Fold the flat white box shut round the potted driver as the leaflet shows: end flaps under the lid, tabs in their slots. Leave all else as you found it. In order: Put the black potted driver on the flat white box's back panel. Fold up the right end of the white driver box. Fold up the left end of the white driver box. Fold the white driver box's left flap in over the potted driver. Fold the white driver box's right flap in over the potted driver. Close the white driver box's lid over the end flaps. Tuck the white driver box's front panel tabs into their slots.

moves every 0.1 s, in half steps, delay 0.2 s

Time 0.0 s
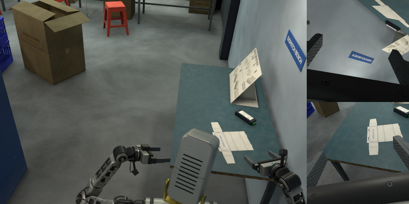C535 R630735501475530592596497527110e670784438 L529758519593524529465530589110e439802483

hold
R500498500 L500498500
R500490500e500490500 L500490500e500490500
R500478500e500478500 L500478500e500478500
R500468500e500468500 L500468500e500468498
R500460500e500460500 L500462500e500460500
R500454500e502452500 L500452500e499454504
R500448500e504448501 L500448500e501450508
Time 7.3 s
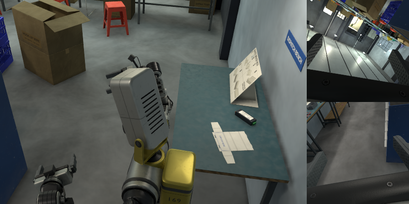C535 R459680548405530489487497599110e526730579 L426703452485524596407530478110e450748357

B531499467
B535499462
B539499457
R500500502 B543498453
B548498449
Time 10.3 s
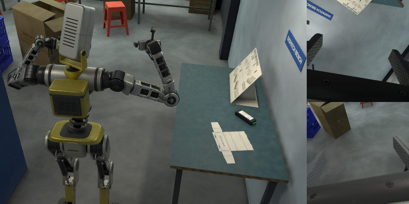C535 R501680664480530593598497522110e537730599 L402703687594524524469531590110e308747650

B550498446
B546498450
R500500500 B542498454
B538498459
B534499463
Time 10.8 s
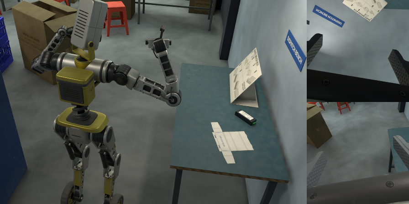C535 R519680671500530595600497501110e541730600 L427703714597524504489531595110e328747699

L498500500 B530500468
B526500473
B521500478
R500500500 B516499483
B511500488
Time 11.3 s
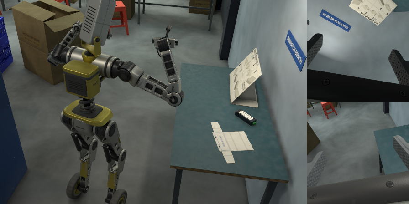C535 R530680673512530595599497489110e544730600 L444703728597524491501531595110e346748727

R498500500 B506500493
B502500497
B502500495
B504500489
R502500502 L500500502 B507500481
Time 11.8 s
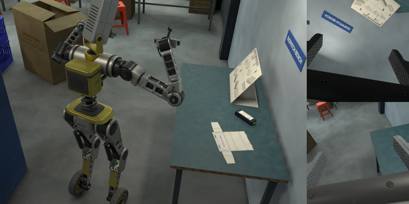C535 R533680673515530594599497485110e544730600 L449703731596524488504531595110e352748735

B509500475
B512500468
R500500498 B514499462
L502500500 B516499456
L502500498 B518499450
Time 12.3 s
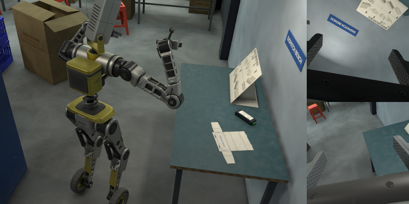C535 R538680667524530592597497476110e543730594 L459703732595524480513530594110e361747743

B520499445
B521499440
B523499435
R500500498 B525499431
B526498428
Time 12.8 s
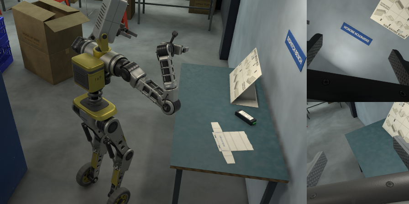C535 R546680652542530586590497457110e536730581 L483703732589524460532531590110e388747762

B527498425
L500500498 B528498422
B529498419
B529498418
B530497417
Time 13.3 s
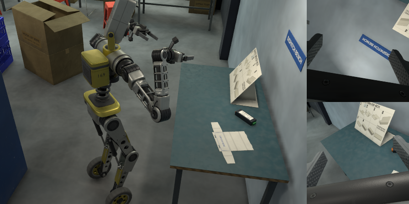C535 R553680629565530570574497433110e523730564 L514703724574524437556531577110e431747779

B530497417
B530498416
B529498417
L500500500 B529498418
B529498420
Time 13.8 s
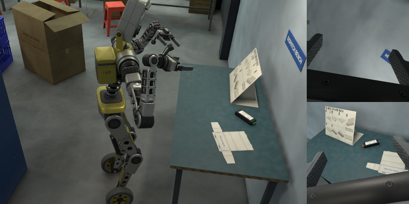C535 R552680602583530546549497413110e503730549 L545703704550524417577531555110e484747783

B528498423
B527498426
B525498429
B524499432
B523499437
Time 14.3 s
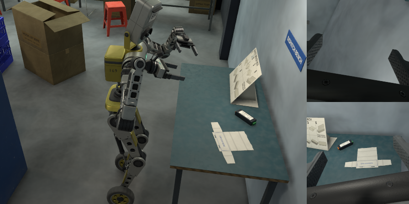C535 R543680579593530520521497402110e481730543 L567703678523524406590531530110e532747771

B521499442
B519499447
B517499452
B515499458
R502500500 L500500502 B513500464
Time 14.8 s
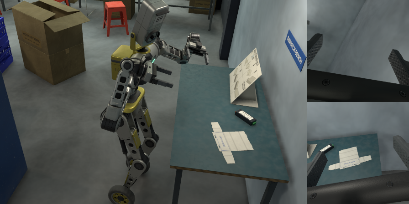C535 R532680563595530498499497400110e463730542 L578703654502524403595531509110e566747753

B511500470
B508500477
B506500484
R500500502 L500500502 B503500490
hold
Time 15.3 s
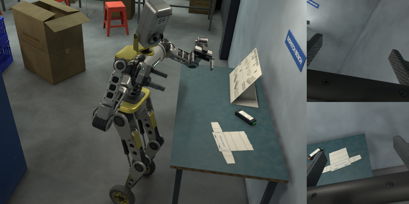C535 R525680556594530487487497401110e453730544 L581703641490524403595531498110e583748739

hold
hold
hold
R531506497511502494500 L507528505505508521500
R562514494525506486495 L512556512511516542497
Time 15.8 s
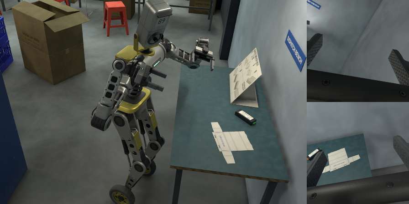C535 R525680556594530486486497401110e451730544 L582703641489524404595530497110e584748737

R581524489533506483500 L513568520509522554500
R585534486537504484497 L506568525506524562500
R582544481539504484500 L501560529499524565500
R579552478538502488500 L503548533493524566497
R575558478534502491500 L509536534487518565500e444550493
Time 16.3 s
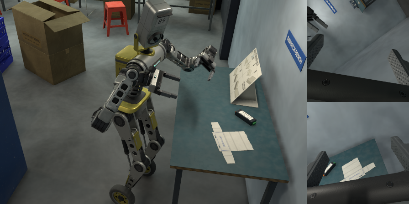C535 R543687553597522489483525405103e451733545 L584718646462518409570569485107e576755740

R570564479531500495496 L515526533481512566500
R567568485529500499500e498496498 L523518530479506565500
R567572489524500502497 L536512528479502565497
R565574497522498504500 L551504523479496565500
R564576503519496505500 L562500516481488566500
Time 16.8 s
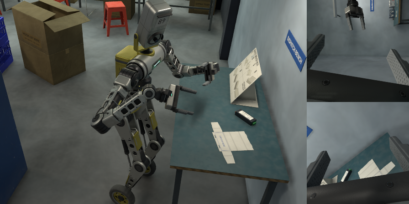C535 R563704548598520494484553417096e451736546 L588726655453475416514592465101e561768739

R563576508515496509500 L574498508485484566500
R561576514513496510496e547508487 L585496500487484567497
R559576522511494510500 L595496489491482567500
R560576530508492511497 L599498480497482568500
R559574538504490513500 L602500472501480569500
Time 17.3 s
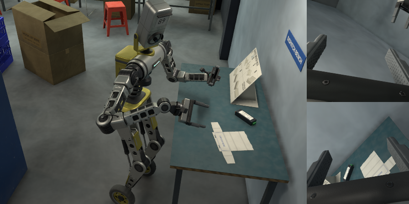C535 R580725550596528501483564425092e458733542 L608726657490442419464578449098e551775734

R556572542502490514500 L603506466505480568497
R553572545500490514500 L600514462509478566500
R550572551500488514496 L594522459514476565500
R546570554498486514500 L585534463518476562500
R542566554494486513500 L576544470521474558497
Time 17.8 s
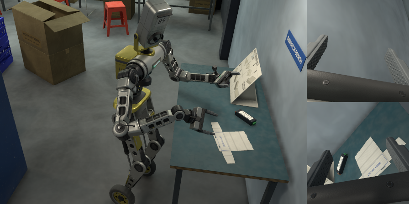C535 R596745562591540511482563425085e477747546 L636729648541455420433545441095e556773734

R539566557491486515500 L570560483527470557500
R539568561489486516495 L563576496534470554500e590384531
R536570563487484516500 L558590516540470551500e569400511
R532570564483482515500 L548598526546472550500
R528570563479480517500 L536602538551476549500
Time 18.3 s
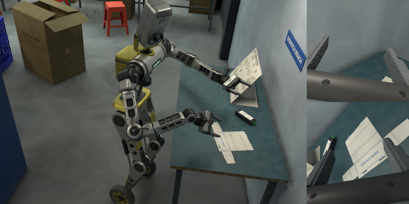C535 R607764578582553520484555418080e492754552 L655745643572504431432523430092e579749744

R526572563477478518496 L527608547551480549496
R523574558471478517500 L518608554550488551500
R519576554465476518497 L509606554548496553496
R515572543461476518500 L506602550539504557500
R514564529459476516500 L504598539528512561500
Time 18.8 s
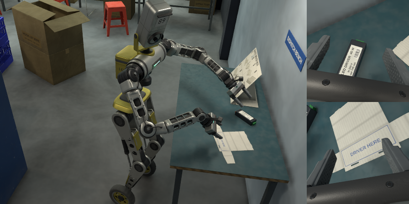C535 R614784595568571520495532405073e508756561 L664773655566564461434525429086e591733740

R510550514464480512500 L515568521508518550500
R508534503472486510500 L526538502488516535500
R504518501485492506500 L521516497487508516500
R502504500496498501497 L506506499495504505500
R500500500500500500497
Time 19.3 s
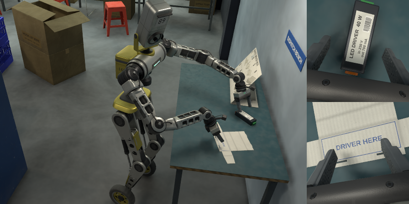C535 R617798600556583507511501401073e520755568 L668792662528588463420501441086e596732727

R500498500500500500500
hold
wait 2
R500528502 L501540492
R499552504 L502576486
R500546502 L502570486
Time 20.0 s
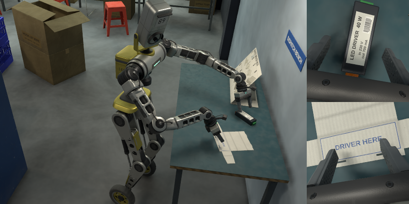C535 R618798600556583506511500401070e521754568 L668792662527588462419500442086e596732726

R500524500 L503538492
L500516498
hold
hold
L500500500500500500460
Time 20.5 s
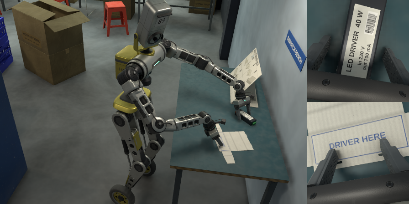C535 R618806600556583506511500401070e520757571 L669805659527588462419500442086e595738718

L500500500500500500460
L502500500500500500460
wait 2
L500500498500500500460
L500500500500500500490
L500500500500500500490
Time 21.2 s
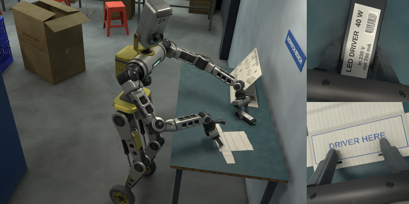C535 R618806600556583506511500401070e520757571 L669806659527588462419500442049e595738718

L500500500500500500490
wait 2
R494508501 L500482500
R488508500 L500466500
R484508499 L500454498
R482510499 L494456499
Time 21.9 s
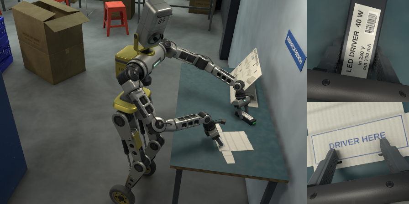C535 R618806600556582506511500401070e520757570 L669805659527589462419500442050e595738719

R481508503499504504500 L484462499500506500500
R474508508499508506500 L470472499500514500500
R467506515501514506500 L451484500498522500500e493492545
R456506519501516506500 L435494501498528500500e490494551
R450506522501518508500 L427496500500532500500
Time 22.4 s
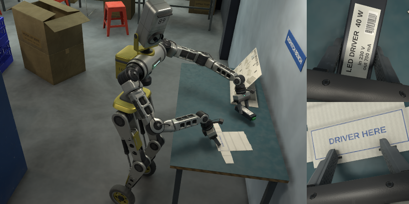C535 R614807601555583504508500400070e517758570 L665795659525588461416500446050e595734725

R449506524501518508500 L425496500500532500500
R451506524501518508500 L425498500500532500500
R451506524501518508500e489512506 L425498502500532500500
R451506524503518509500e494504501 L425498502500530502500
R451506524503520509500e498498498 L427498502498530502500
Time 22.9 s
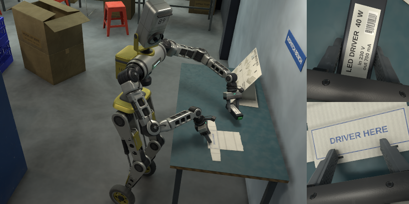C535 R602807606552585496492500400070e512763571 L646794659514588455404501472050e592733738

R451506524503520509500e503496496 L427498502498532500500
R451506524503518509500e505494495 L425496502500532500500
R451506524503518509500e507494497 L425496500500530500500
R452506522503518509500e506494499 L427498502500530502500
R451506524503518509500e508494499 L426498504500532502500
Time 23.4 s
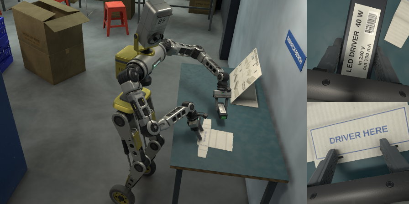C535 R590807613546588488475500403070e512762570 L625794660500588453400501501050e588732746

R451506524505518509500e508494499 L427496502500532500500
R452506522505518509500e510496502 L427498502500530500500
R454508523505518509500e512496504 L426498504500530500500
R462506520503514507500e510496504 L426496504500530502500
R473502514503510505500e508494501 L431496501500528502500
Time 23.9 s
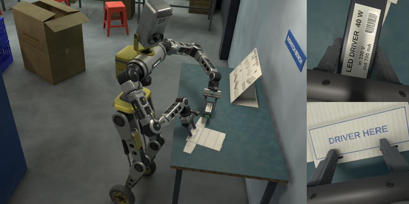C535 R578807619539591483459500409070e514761570 L605793660486588455405500530050e585732751

R483484503503504505500e512482488 L452502482500518500500
R491464492501494504500e521462473 L474504463
R494466477499472504500e508448451 L483504453
R491482466499452504500e482448436 L485504453
R486494459499444506500e464452435 L483504453
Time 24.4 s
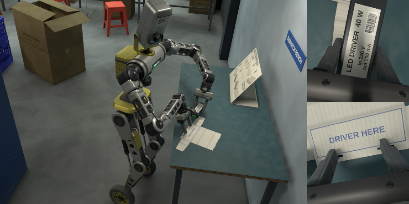C535 R571803621535592482454500411070e518756567 L590794657478588459412500548050e586733749

R487496457499442506500 L483504453
R487496457499442504500 L485504455
R485496457499442504500 L485504455
R483496457499442506500 L483504455498500502500
R483496457499442506500 L483506455
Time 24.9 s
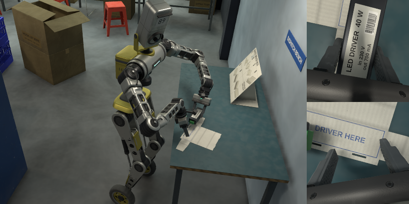C535 R568801610536593499503498400070e509743551 L586796644478589459412500548050e590738738

R483496455499442504500 L483506455
R483498455497442504500 L483504453
R483498455497442504500 L485504453
R483496455499442506500 L485504455e506506454
R481496454499440506500 L483504455
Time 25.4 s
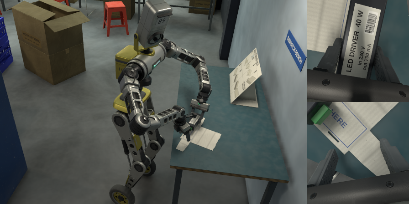C535 R564800598527595515555498417070e497731541 L581798631477588459412500548050e591743726

R481496458499444504500 L485504457
R488498474500466502500 L492502474
hold
R500500500498498500500
L500496500
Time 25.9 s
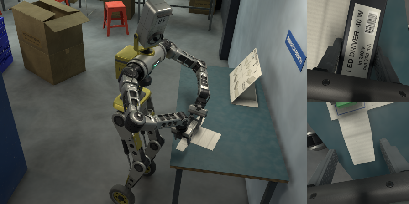C535 R559799587514596525587500451070e492725538 L578799620477588459412500548050e592745715

hold
hold
L500498502
R500502500 L498508500
R500504498 L496528497500498500500
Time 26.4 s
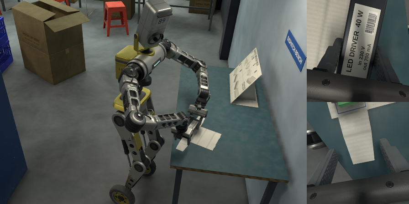C535 R559799587514596524588500452070e492725538 L578799620477588459412500548050e592745715

R499506496500498500500 L497534495
R499506496 L498522498
L498510500500500500522
hold
hold
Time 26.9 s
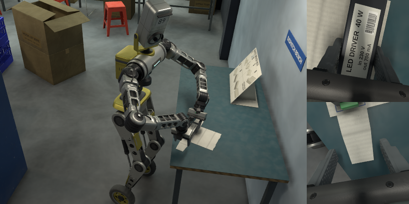C535 R559800586513596524588500453070e492726538 L577805619478588458412500547055e590748714

hold
R500504500 L513500522504500499500
R500510500 L533500560511500494500
R500516500 L548498587514500490500
R500518500 L551498596516500490500
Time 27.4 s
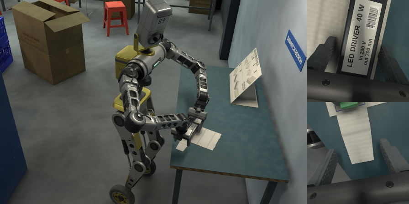C535 R559801586513596524588500453070e492726538 L579805623479589461412500547072e590747715

R500518500e508500501 L549498593517500493497
R500518500 L548500589517500493497
R500518500 L537508569513500494500e500476538
R498522500 L518520535
R500518498 L506522511
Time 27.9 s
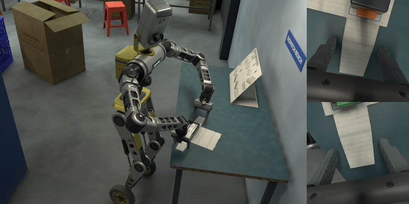C535 R559805586513596524588500453070e493727539 L592805648486596474412500547069e591740731

R500508500
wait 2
R500504500 L500504500
R500502500500500500495 L500502500500500498495
hold
R500502500500500500495
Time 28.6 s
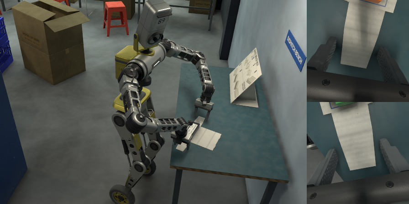C535 R559807586513596524588500452070e494728539 L594807650487596475412500547069e591739734

L502502500500500500495
R500502500500500500495
L504502499500500500495
R500502502500500500495
L502502498500500500495
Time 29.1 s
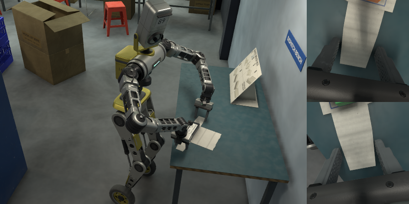C535 R559807586513596524588500452056e494728539 L593807651487596475412500547059e591739734

R500502502500500500495
L500500500500500500495
hold
hold
R502500500500500500495
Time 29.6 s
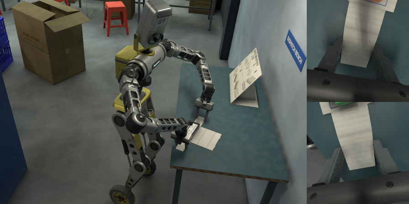C535 R559807586513596524588500452049e494728539 L594807651487596476412500547048e591739734

R502494502 L496498497500500500495
R502488502 L496490497
R503478505502498498500 L497482495498500500495
R503482505 L499482496
L500492498500500500495
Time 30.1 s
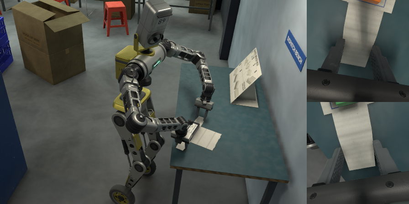C535 R559806586513596524588500452049e494727539 L594806650487596476412500547038e591739734

hold
R500500500500500500500 L500500500500500500495
hold
L500500500500500500495
hold
